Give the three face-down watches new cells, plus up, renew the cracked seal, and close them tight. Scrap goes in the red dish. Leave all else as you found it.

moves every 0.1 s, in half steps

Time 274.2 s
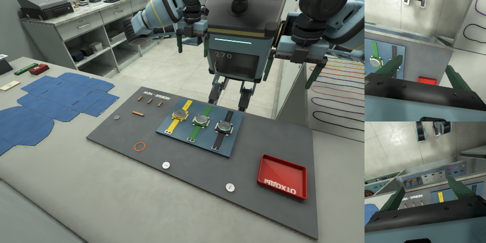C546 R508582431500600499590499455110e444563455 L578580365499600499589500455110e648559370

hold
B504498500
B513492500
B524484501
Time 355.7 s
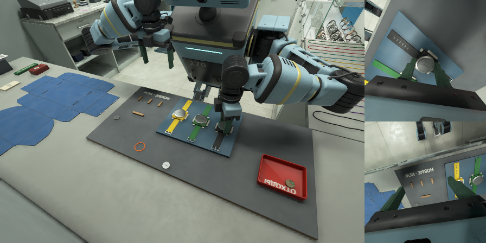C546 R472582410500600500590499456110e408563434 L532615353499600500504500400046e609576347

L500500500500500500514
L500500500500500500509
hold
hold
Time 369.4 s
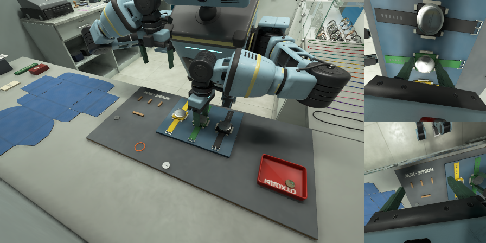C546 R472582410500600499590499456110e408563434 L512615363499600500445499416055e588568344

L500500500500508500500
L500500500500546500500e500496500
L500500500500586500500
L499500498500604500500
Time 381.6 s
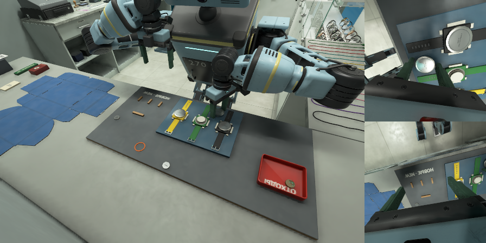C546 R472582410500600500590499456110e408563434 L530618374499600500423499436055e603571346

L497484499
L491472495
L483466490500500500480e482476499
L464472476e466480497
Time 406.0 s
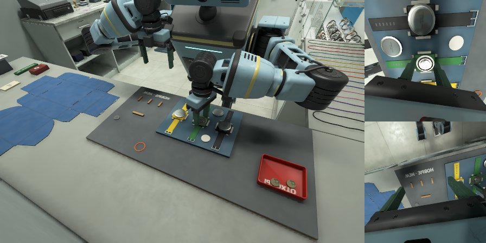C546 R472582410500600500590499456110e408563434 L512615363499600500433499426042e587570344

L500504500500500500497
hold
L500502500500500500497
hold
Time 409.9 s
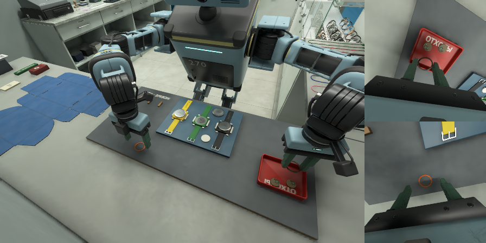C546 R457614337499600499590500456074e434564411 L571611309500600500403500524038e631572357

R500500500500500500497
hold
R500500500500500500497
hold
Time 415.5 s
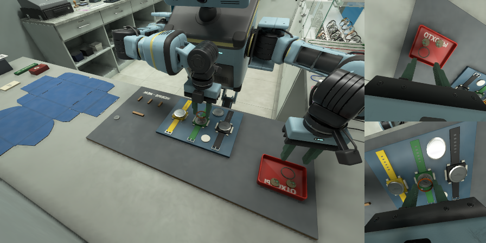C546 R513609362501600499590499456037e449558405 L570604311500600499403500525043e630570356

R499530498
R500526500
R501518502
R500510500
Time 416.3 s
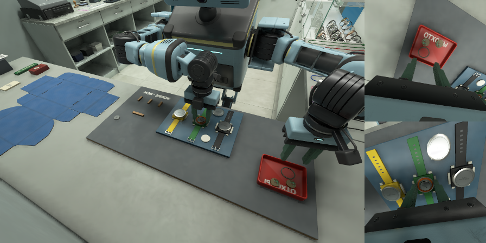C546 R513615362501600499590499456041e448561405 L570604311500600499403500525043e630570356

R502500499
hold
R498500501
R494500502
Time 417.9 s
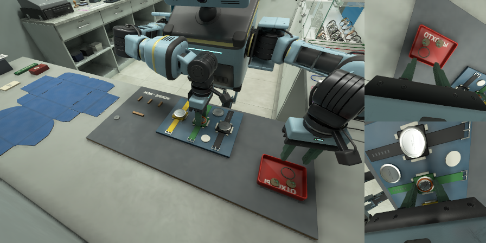C546 R513615362501600499456500410041e449556406 L570604311500600499403500525043e630570356

R500498500
R502500504
R502500506
hold
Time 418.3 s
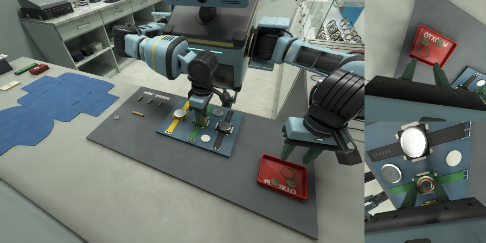C546 R513615362501600499456499410041e449556406 L570604311500600499403500525043e630570356

R500494500
R499488498
R499482498
R499478498
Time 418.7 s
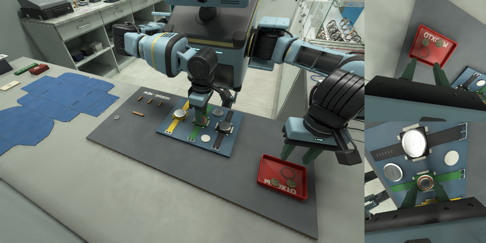C546 R513612362501600499456499410041e449555406 L570604311500600499403500525043e630570356

R499486498
hold
R500500500
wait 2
R486494502 L486500508500486500500
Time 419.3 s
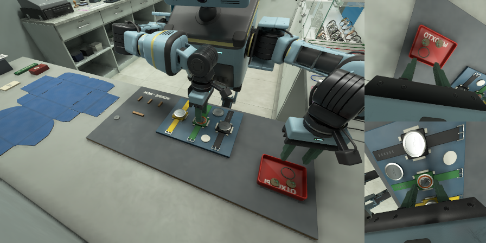C546 R513611362501600499456500410041e449554406 L570604311500600499403500525043e630570356

R467486505500500500497 L469500518500470500497
R439486509 L443500529500466500500
R414492513500500500497 L423500540500466500500
R399496513 L410500548500466500500
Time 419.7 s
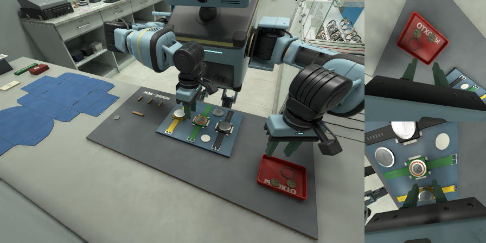C546 R503608363501600499456499410035e438553411 L561605316499600499400499504040e625570353

R393500516502500499497 L406500549500466500500
R393502516e424504550 L406500549500466500500e438490477
R393502516e433498551 L406502549500466500500
R393500516e434504555 L406506549500466500500
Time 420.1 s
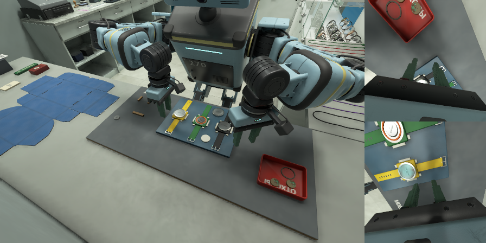C546 R477609367501600499456500410032e421554422 L538605329500600499403499475040e611568348

R393498514e441508554 L406512549501466502500
R393500516 L413522546501466502500
R393500516 L423530540500466500500
R393504516 L445530530500466500500
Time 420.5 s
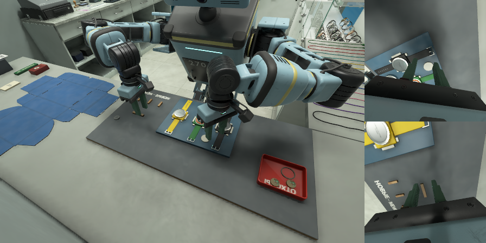C546 R453608371501600499456500410032e408556435 L519609339499600499413499451040e596569345

R394506513 L467522519501468502500
R403514512 L484512509501480502500
R413524511e474510542
R434526509e482508529
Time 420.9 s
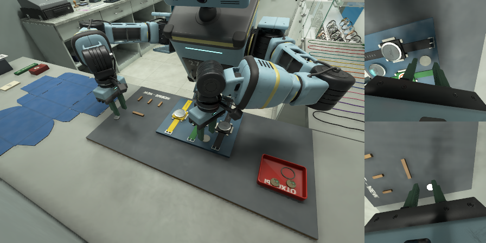C546 R431612374501600500456500410032e401559446 L514613342499600500422499438040e592571344

R459518505
R481510502 L500500500
R494504501
hold
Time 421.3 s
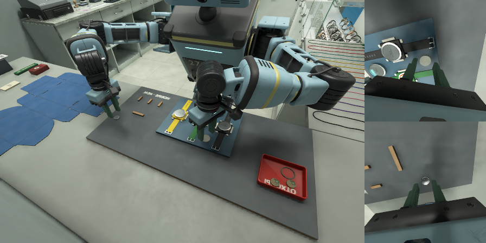C546 R425614375501600500456500410032e399561448 L514612342499600500422499438040e592570344

hold
L500512500
L500522500
L500522500
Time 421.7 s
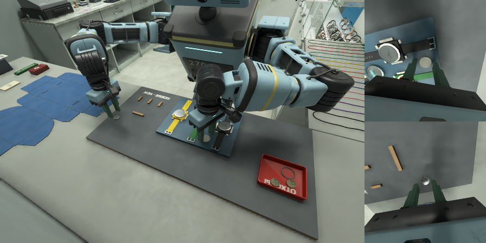C546 R425614375501600500456500410032e399561448 L514615342499600500422499438040e592572344

L500516500
L500512500
L500508500
L500504500
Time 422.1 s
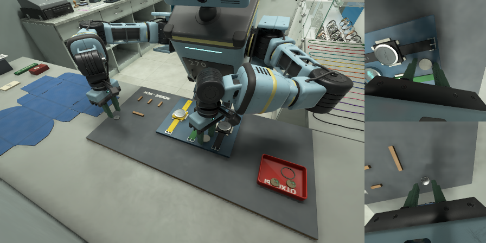C546 R425614375501600500456500410032e399561448 L514618342499600500422499438040e592573344

L500502500
L500502500500500500489
hold
hold
hold
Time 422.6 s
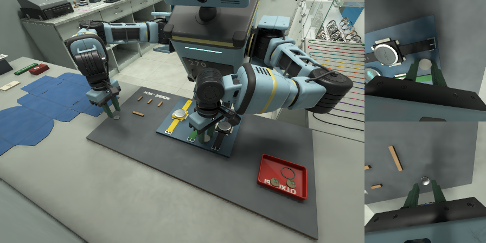C546 R425614375501600500456500410032e399561448 L514618342499600500422499438031e592573344

L500500500
L500496500500500500497
L501490502
L499474507500496500500
L498460516500490500500
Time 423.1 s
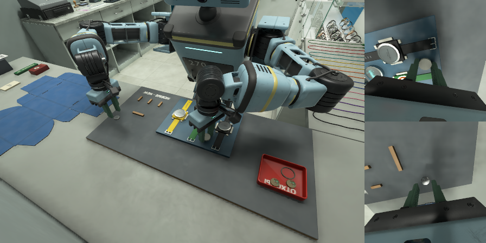C546 R425614375501600500456500410032e399561448 L514615343499600500422499437031e592572344

L495456539500488500500
L492462562502488499500
L490478572500488500500
L491492569500488500500
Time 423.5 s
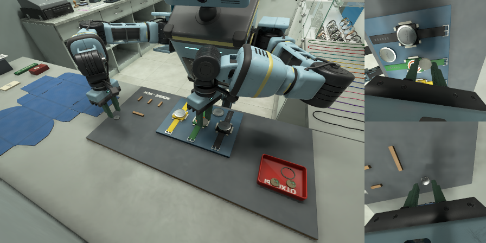C546 R425614375501600500456500410032e399561448 L513607355499600500429499430031e589568344

L493498555502488499500e483488501
L495500535502490499500e490478502
L498500516500494500500
hold
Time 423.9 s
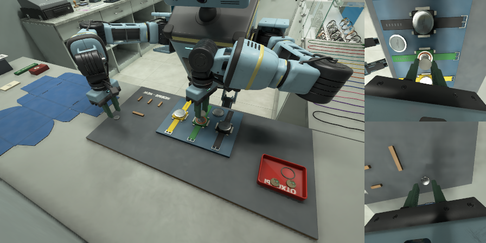C546 R425614375501600500456500410032e399561448 L512607363499600500434499425031e587565345

L500500500
hold
hold
L500512500
L500526500
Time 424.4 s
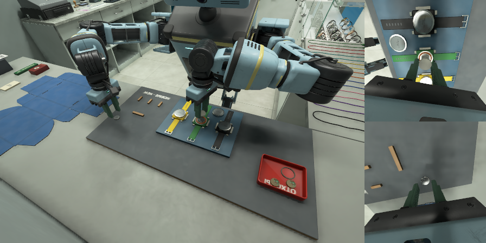C546 R425614375501600500456500410032e399561448 L512608363499600500434499425031e587565344

L500530500
L500524500
L500516500
L500510500
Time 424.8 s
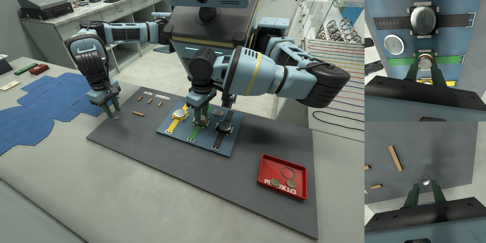C546 R425614375501600500456500410032e399561448 L512613363499600500434499425031e587568344

L500508500
L500506500500500500504
L500504500
hold
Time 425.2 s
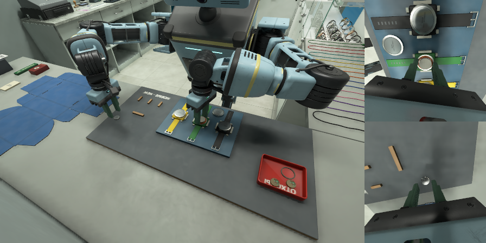C546 R425614375501600500456500410032e399561448 L512615363499600500434499425035e587569344

L499500498
L498500496
L500500500
L502500506
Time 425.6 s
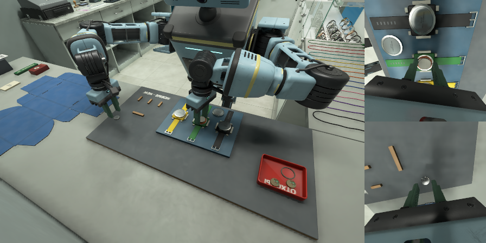C546 R425614375501600500456500410032e399561448 L512615363499600500434499425035e587569344

L504500505
L503498503
L500494500
L499488498
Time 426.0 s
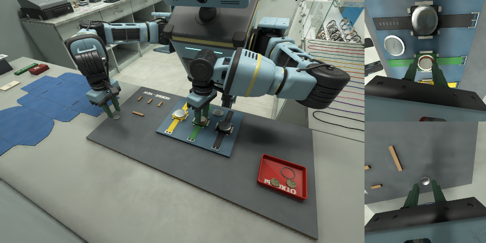C546 R425614375501600500456500410032e399561448 L512614364499600500434499425035e588569344

L497482497
L497478499
L500486500
hold
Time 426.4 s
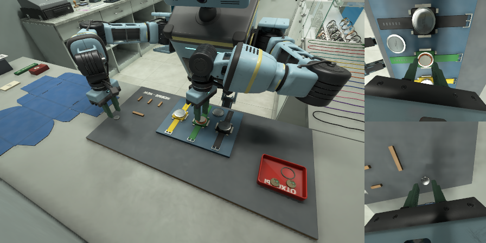C546 R425614375501600500456500410032e399561448 L512610363499600500434499425035e587567344

hold
L509498505500504500500
L521494513500508500520
L539494525500510500500
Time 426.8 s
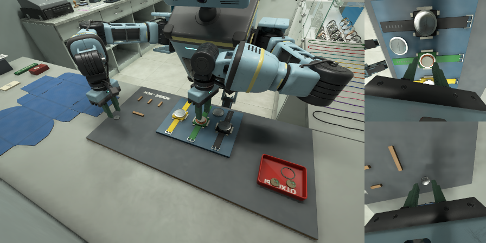C546 R425614375501600500456500410032e399561448 L514610365499600500432499427045e589567344

L554498533500512500500
L558504538500510500500
L554510535500510500500
L542512526502510499500
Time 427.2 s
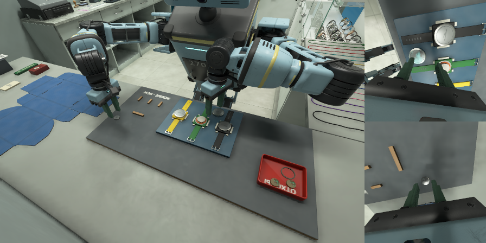C546 R425614375501600500456500410032e399561448 L526611372499600499426499433055e599568345

L527512517502510499500
L512508508e510500502
L503502503e501494502
hold
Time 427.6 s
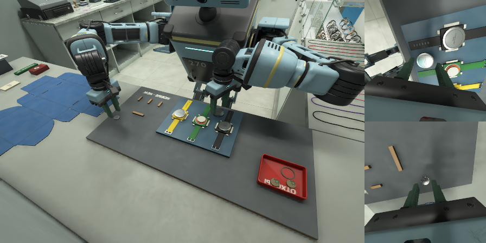C546 R425614375501600500456500410032e399561448 L530612374499600500423499436055e602568346

hold
hold
L502512499
L502522499
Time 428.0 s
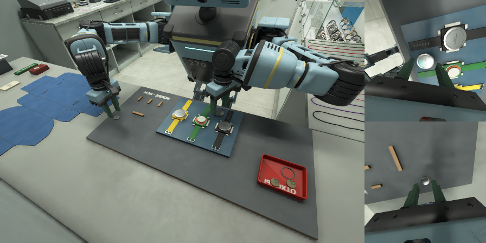C546 R425614375501600500456500410032e399561448 L530614374499600500423499436055e602568346

L502522499
L500516500
L500510500
L500508500
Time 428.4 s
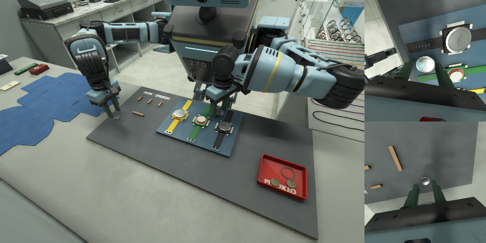C546 R425614375501600500456500410032e399561448 L530617374499600500423499436055e603571346

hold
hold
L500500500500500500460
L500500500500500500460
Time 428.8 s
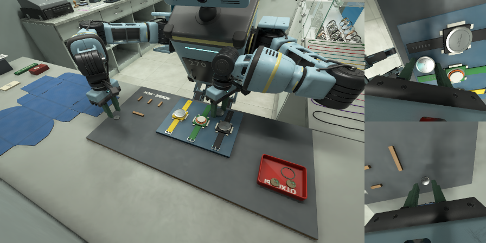C546 R425614375501600500456500410032e399561448 L530617374499600500423499436046e603571346

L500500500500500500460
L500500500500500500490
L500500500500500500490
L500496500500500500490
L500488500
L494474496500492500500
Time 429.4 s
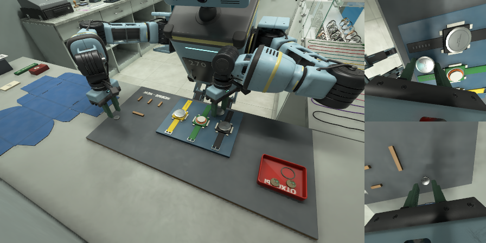C546 R425614375501600500456500410032e399561448 L530616374499600500423499436046e603570346

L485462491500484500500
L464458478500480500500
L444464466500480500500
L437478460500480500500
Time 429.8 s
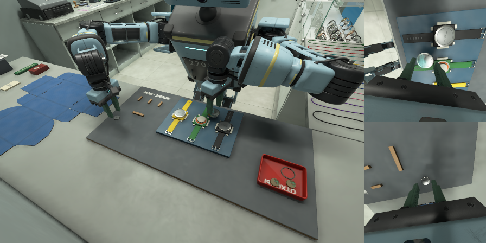C546 R425614375500600500456500410032e399561448 L523608370499600500433500426043e596566345

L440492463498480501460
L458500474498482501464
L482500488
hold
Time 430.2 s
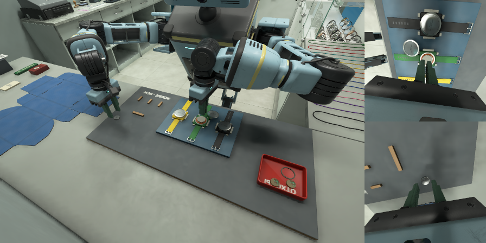C546 R425614375501600500456500410032e399561448 L514607364499600500442500419000e588565344

L502500499500500500500
hold
hold
L506500504500514500500
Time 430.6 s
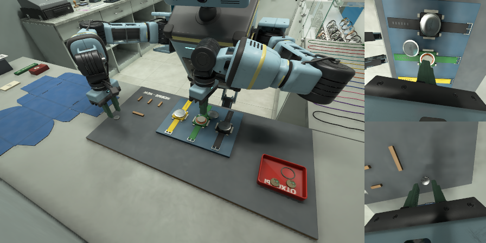C546 R425614375501600500456500410032e399561448 L514607364499600500441500419000e588565344

L515500509500528500540
L526502515500532500540
L534506522500532500540
L536512524500532500538
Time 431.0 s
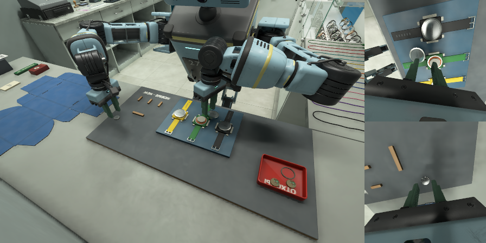C546 R425614375501600500456500410032e399561448 L520608368499600500423499436039e593566345

L533516521500532500500
L523514514500532500500
L515512509500536500500
L507506506502552499500
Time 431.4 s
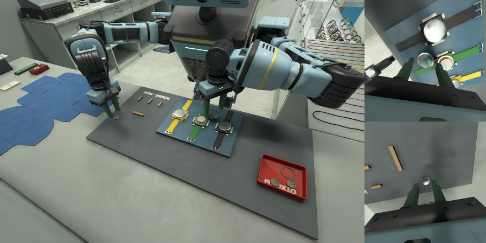C546 R425614375501600500456500410032e399561448 L525611371499600500408499460055e597569345

L503502501502566499500
L500500500500574500500
L500500500500576500500e502502499
L500500500500576500500
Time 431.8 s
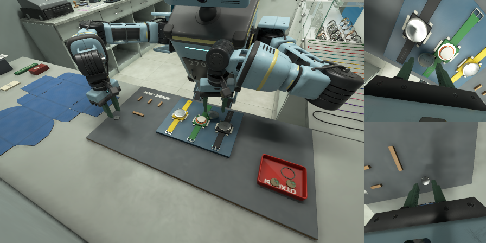C546 R425614375501600500456500410032e399561448 L525611371499600500401499516055e597571345

L500500500500570500500
L500500500500544500500
hold
hold
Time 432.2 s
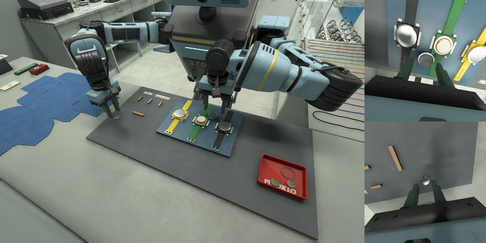C546 R425614375501600500456500410032e399561448 L525611371499600500409499541055e597572345

hold
L500508500496500506500
L497516499493500514500
L497520499491500515500
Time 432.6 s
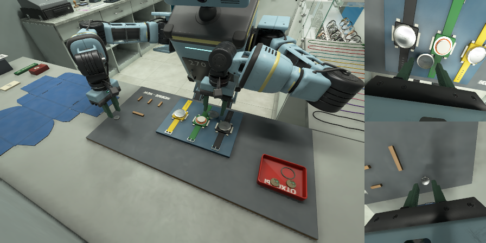C546 R425614375501600500456500410032e399561448 L525613371493600497409495541055e599573345

L497518499493500514500
L498514501
L500512500499500503500
L499510498
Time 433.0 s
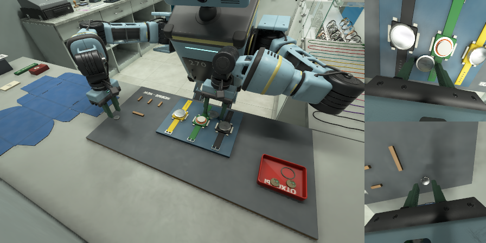C546 R425614375501600500456500410032e399561448 L524616371488599494410491542055e602576345

L499506498
hold
hold
L500500500500500500460
L500500500500500500460
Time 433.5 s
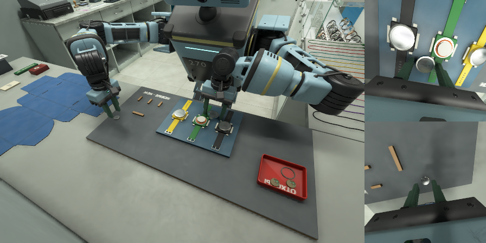C546 R425614375501600500456500410032e399561448 L524617370488599494410491542053e602576345

L500500500500500500460
L500502500500500500490
L500498500500500500490
L500496500500500500490
